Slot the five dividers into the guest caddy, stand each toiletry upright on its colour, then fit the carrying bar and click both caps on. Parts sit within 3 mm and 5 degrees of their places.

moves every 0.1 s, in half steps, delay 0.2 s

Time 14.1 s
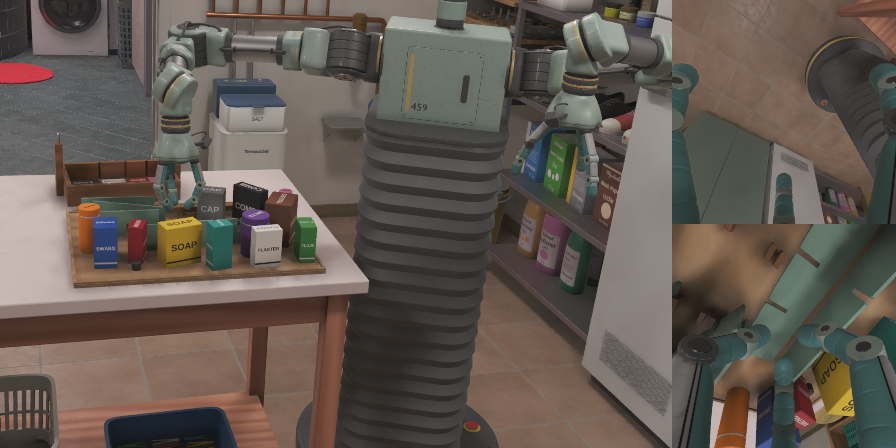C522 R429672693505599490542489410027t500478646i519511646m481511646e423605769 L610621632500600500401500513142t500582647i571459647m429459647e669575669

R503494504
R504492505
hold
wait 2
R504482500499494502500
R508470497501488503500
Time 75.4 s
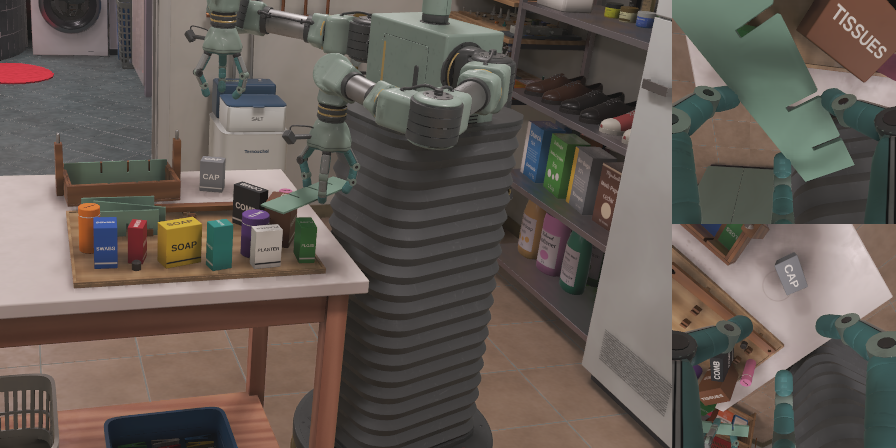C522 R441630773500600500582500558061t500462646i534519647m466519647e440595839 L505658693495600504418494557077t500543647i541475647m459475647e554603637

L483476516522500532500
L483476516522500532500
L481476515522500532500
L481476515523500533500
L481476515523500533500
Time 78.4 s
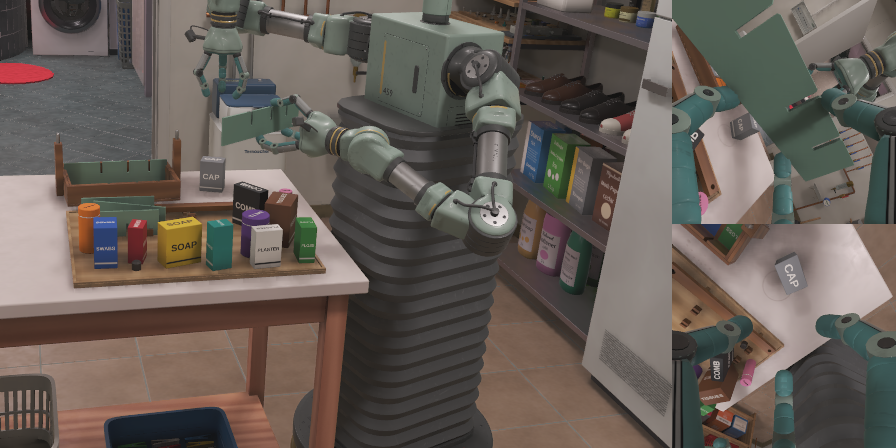C522 R441630773500600500582500558061t500462646i534519647m466519647e440595839 L477631712418500558500400500077t500543647i541475647m459475647e585654648

R518466466501472503500t500512500i489494500m511494500
R522466455501464503500i489494499m511494499
R525470448501458503500t500505498i494497498m506497498
R526472446502458501500t500503500i497498500m503498500
R526474446502458501500t500503499i497498499m504498499
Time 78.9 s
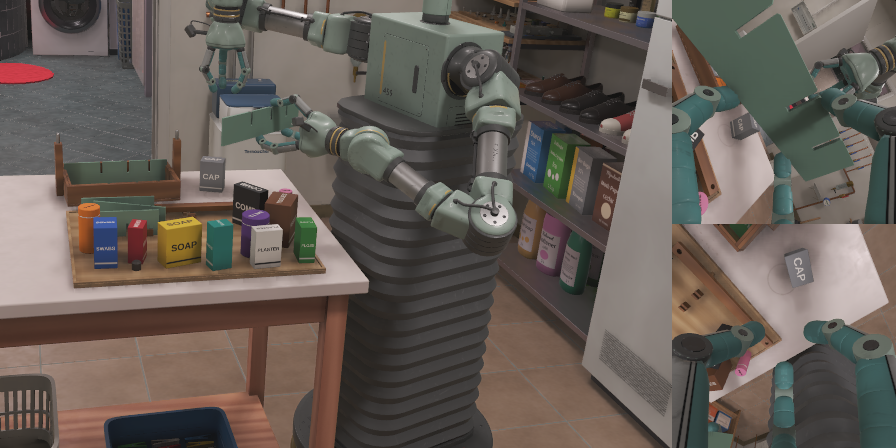C522 R444625766499600500570500571034t500474647i521512647m478513647e439590831 L477631712418500558500400500077t500543647i541475647m459475647e585654648

R526474446502456501500t500507498i491495497m509495497
R525474448501456503500t500501500i499499500m501499500
R525472448501456503500t500504499i495497498m505497498
R525474448504456502500t500498502i504502502m496502502
R526474446504456502500
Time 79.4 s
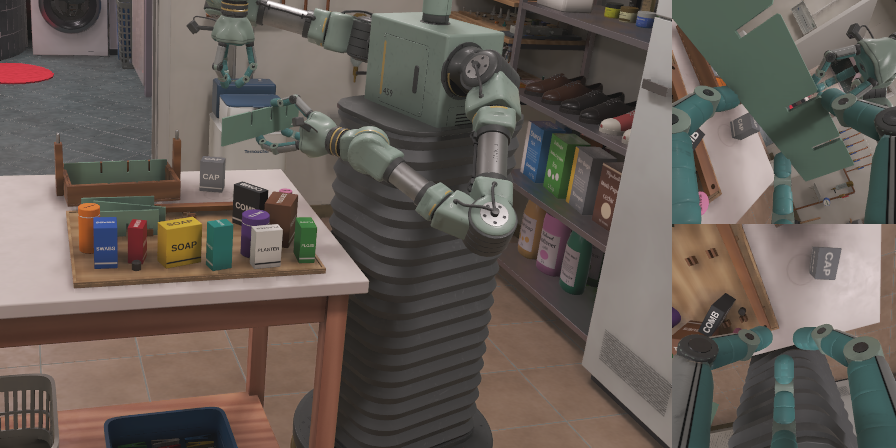C522 R449620754498600501543500590021t500480645i515509645m485509645e438583817 L477631712418500558500400500077t500543647i541475647m459475647e585654648

R526474446502458501500
R525474448502458501500t500499500
R525474448502458501500
R524474450502456501500
R525474448502456501500
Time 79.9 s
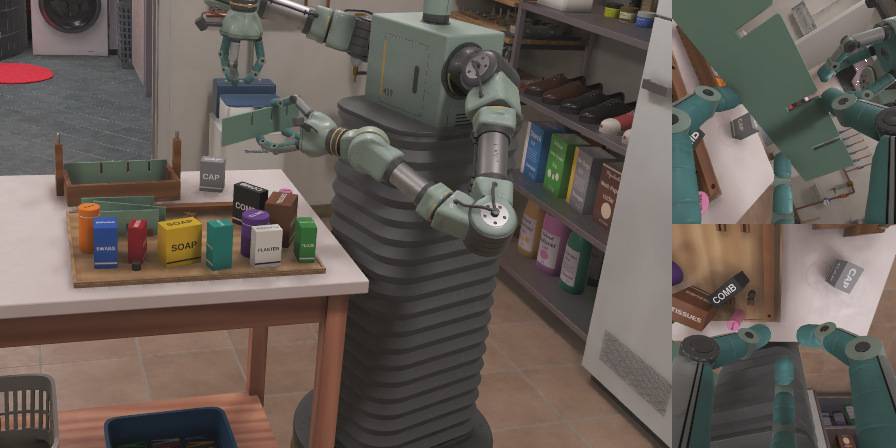C522 R454615742496600503511498599027t500478647i518511646m482511647e439575804 L477631711418500558500400500077t500543647i541475647m459475647e585654648

R525474448502456501500e516478440
R525474448504458502500
R525474448504458502500
R524474450504456500500
R524474450503456499500
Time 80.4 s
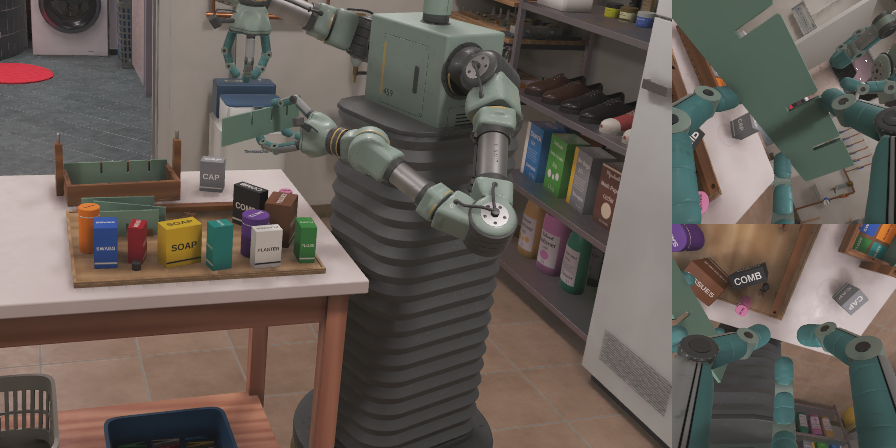C522 R459609730494600504477495597027t500478646i519511647m481511647e443569791 L477631711418500558500400500077t500543647i541475647m459475647e585655648

R524474450503456499500
R524474450502458501500
R524474450504458502500
R524474450504458500500
R525476448504456500500
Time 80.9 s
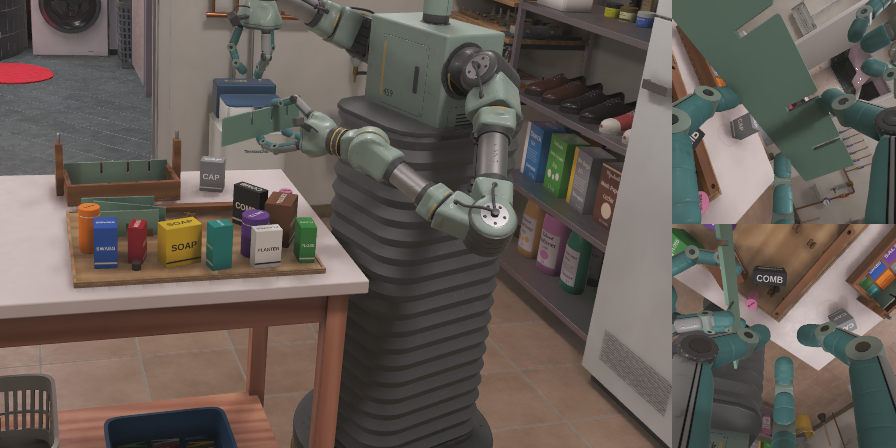C522 R465604718493600505446492584027t500478646i519511647m481511647e450561780 L477631711418500558500400500077t500543647i541475647m459475647e585655648

R524482450503458499500
R522506455503462499500
R518532466503468499500
R511552479502478501500
R506554492
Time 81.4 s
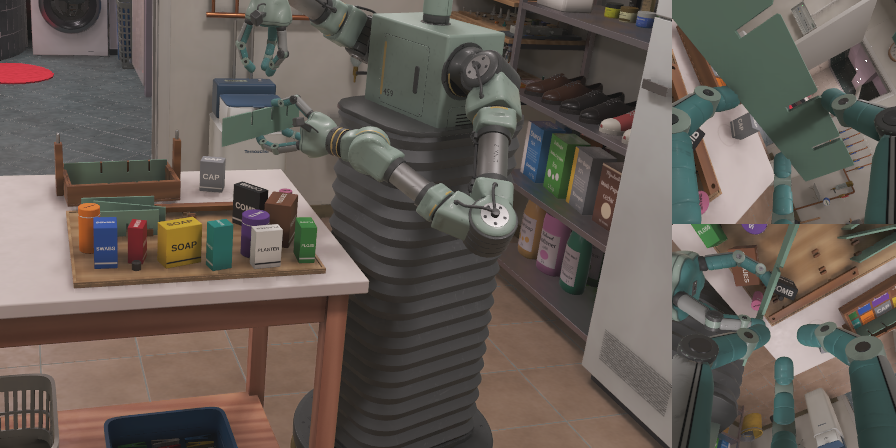C522 R470602706492599506423490563027t500478646i519511647m481511647e457558769 L478631711418500558500400500077t500543647i541475647m459475647e585655648

R502538501
hold
hold
hold
hold
